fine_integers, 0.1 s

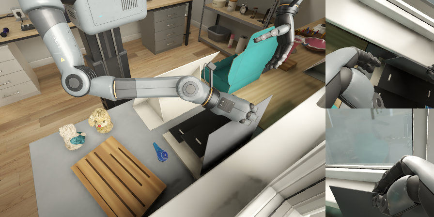R 666 113 257, 25 73 -64, 96 -11 26, 0, tips 17 40 123, 24 53 124, 6 51 125, -13 48 122. L 582 310 354, -21 -80 -56, -69 -29 67, 96, tips 17 13 122, 29 -106 123, 6 -107 125, -18 -107 121. Base. Camera 755 -336 665, -51 45 -73, 66 75 0
66625,11280,25710,-17987,-18051,-10834,0,1689,4014,12255,2402,5298,12435,560,5062,12457,-1266,4821,12164,58242,30988,35436,19618,-9294,2196,9600,1674,1305,12180,2906,-10592,12309,560,-10694,12478,-1802,-10745,12143,0,0,0

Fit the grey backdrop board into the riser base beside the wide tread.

67421,11139,25803,-18000,-18008,-10811,0,2291,7653,10065,2211,2952,11158,560,3760,11737,-1169,4149,11832,58249,30978,35439,19620,-9295,2196,9589,1682,1348,12182,2904,-10684,12351,560,-10692,12483,-1838,-10739,12147,0,0,2
